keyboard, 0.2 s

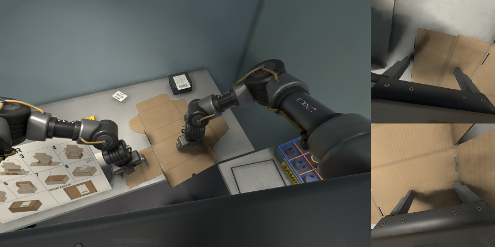R 13 741 358, -10 98 19, 88 0 48, 99. L -237 741 228, 3 100 2, 88 -3 48, 110. Base. Head -9 57. Camera 757, 0 84 54, 100 0 0

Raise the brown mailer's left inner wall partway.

L> d4 f3 w2
